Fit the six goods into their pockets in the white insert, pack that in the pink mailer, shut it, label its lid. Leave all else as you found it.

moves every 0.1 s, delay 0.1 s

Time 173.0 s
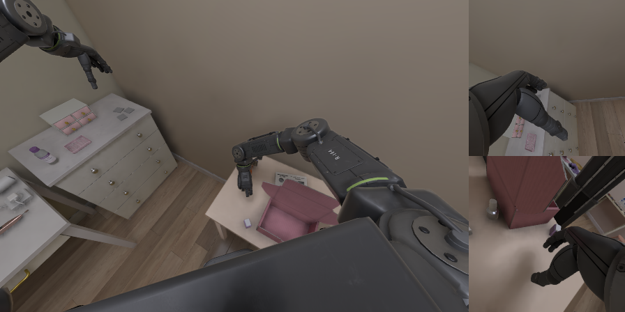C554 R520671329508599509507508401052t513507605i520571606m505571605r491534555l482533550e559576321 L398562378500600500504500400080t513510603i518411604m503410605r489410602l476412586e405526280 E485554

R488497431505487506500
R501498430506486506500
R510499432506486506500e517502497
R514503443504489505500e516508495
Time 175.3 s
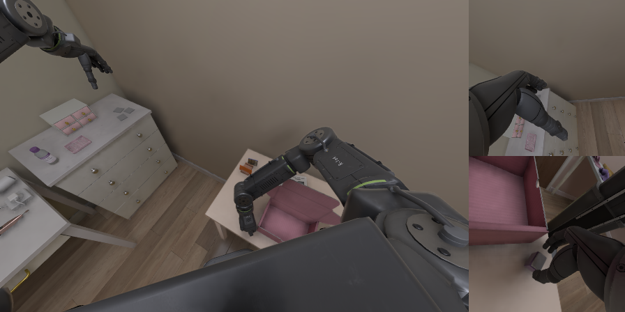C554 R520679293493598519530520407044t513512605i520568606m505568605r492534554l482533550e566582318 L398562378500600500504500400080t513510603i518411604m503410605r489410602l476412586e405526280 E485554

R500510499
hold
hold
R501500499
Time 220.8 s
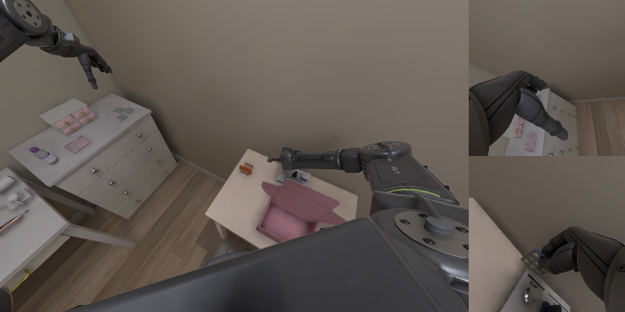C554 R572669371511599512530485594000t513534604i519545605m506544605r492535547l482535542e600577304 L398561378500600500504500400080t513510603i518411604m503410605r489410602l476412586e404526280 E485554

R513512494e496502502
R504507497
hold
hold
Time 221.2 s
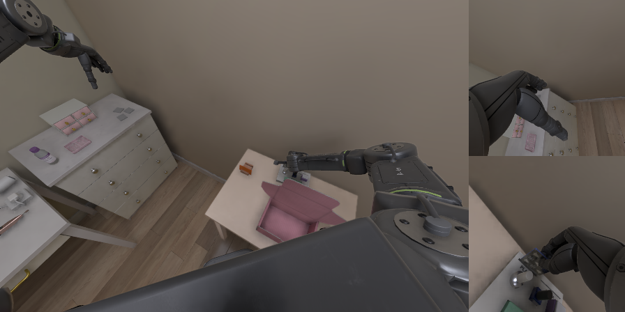C554 R579673368514599507532489594000t513534604i519545605m506544605r492535547l482535542e601577303 L398561378500600500504500400080t513510603i518411604m503410605r489410602l476412586e404526280 E485554

hold
hold
hold
hold
R501500500499501500500
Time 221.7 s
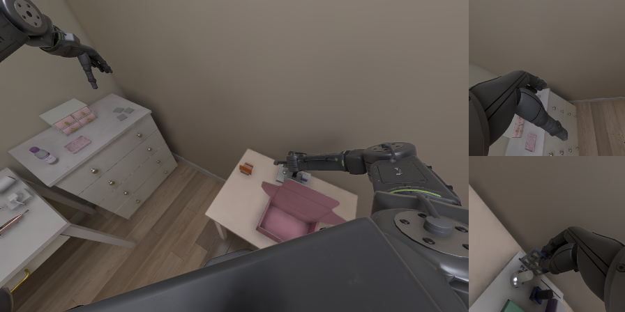C554 R579673368514599507532489594000t513534604i519545605m506544605r492535547l482535542e601577303 L398561378500600500504500400080t513510603i518411604m503410605r489410602l476412586e404526280 E485554

hold
R501501500499501500500
R500502499
R499503499
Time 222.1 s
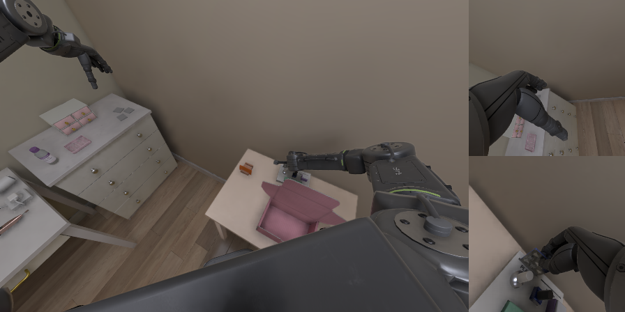C554 R580673368514599506533490594000t513534604i519545605m506544605r492535547l482535542e601577303 L398561378500600500504500400080t513510603i518411604m503410605r489410602l476412586e404526280 E485554

R498502500
R496501501
R497501500501500502500
R499503498502500504500
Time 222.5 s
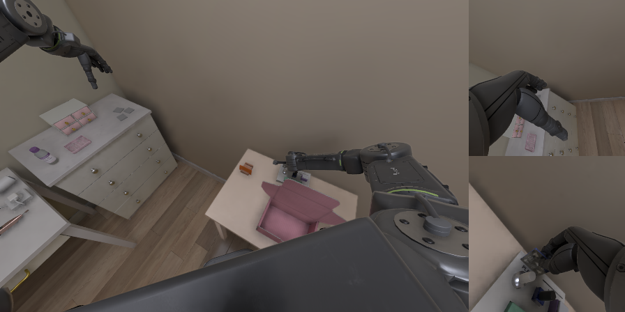C554 R579674368514599505533490594000t513534604i519545605m506544605r492535547l482535542e600578304 L398561378500600500504500400080t513510603i518411604m503410605r489410602l476412586e404526280 E485554

R502504497502500506500
R504505497503500507500
R504505497503500506500
R503505498502500505500t500511496m499493496r499501500
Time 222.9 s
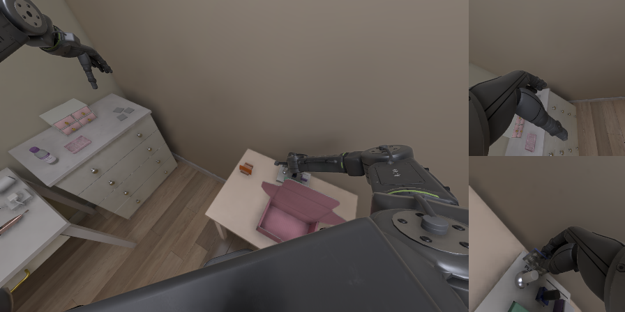C554 R579676368508599508534490594000t513534604i519545605m506544605r492535547l482535542e601579303 L398561378500600500504500400080t513510603i518411604m503410605r489410602l476412586e404526280 E485554

R502505498
hold
R500501499
R500500499
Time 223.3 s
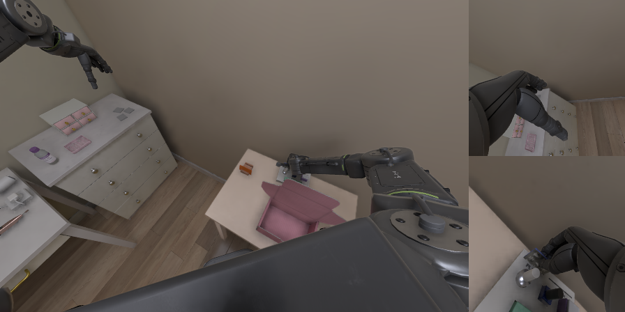C554 R580678368504600509534490594000t513533604i519545605m505544605r491536547l481535542e601580301 L398561378500600500504500400080t513510603i518411604m503410605r489410602l476412586e404526280 E485554

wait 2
Rt501508498i500496499m500496498
Rt500502500i500499500m500499500
Rt500499500i500501500m500501500
Ri499502500m500502500
Rt500498499
Rt500498500i500503500m500503500
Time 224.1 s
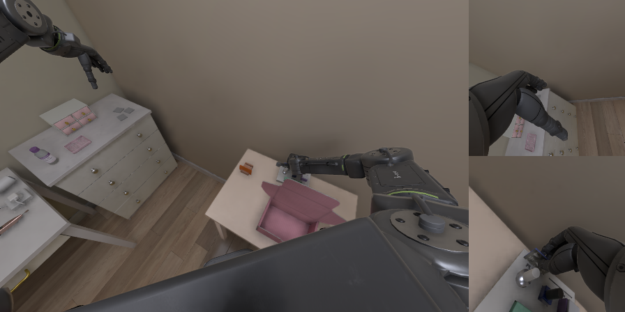C554 R580678368504599509534490594002t513532604i519547605m505546605r491536547l481535542e601580302 L398561378500600500504500400080t513510603i518411604m503410605r489410602l476412586e404526280 E485554

Rt500494500i500505500m500506500r500500501l500500501
Rt500496500m500506500r501497503l501498504
Rt500497500i501504500r500499504l500499503
Ri501502500r500499503l501499505
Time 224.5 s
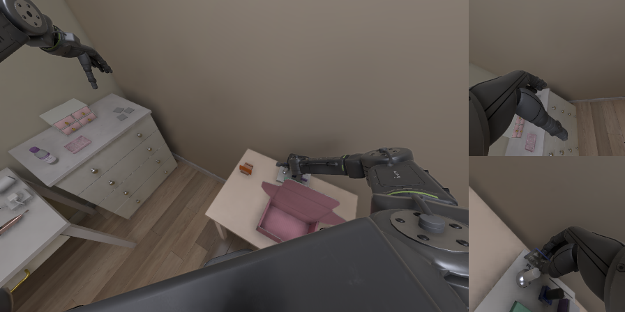C554 R580678368504599509534490594012t512527604i519551605m505551605r492534549l482534545e601580301 L398561378500600500504500400080t513510603i518411604m503410605r489410602l476412586e404526280 E485554

Rr500501504
Rl501499503
Rr500500503
Rl500500501
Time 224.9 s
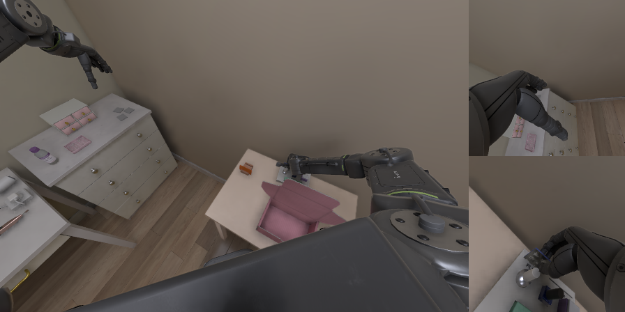C554 R580678368504599509534490594014t513526604i520553605m505552605r492535554l482533549e601580301 L398561378500600500504500400080t513510603i518411604m503410605r489410602l476412586e404526280 E485554

hold
Rr500499501
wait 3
Re494494509
Re491489514
Re488486518
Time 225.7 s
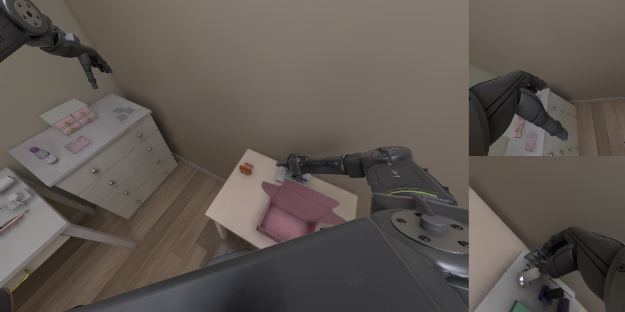C554 R580678368504599509534490594014t513526604i520553605m505552605r492534555l482533550e601580302 L398561378500600500504500400080t513510603i518411604m503410605r489410602l476412586e404526280 E485554

Re486486519
Re485485519
R500499499e483486519
Re486489515
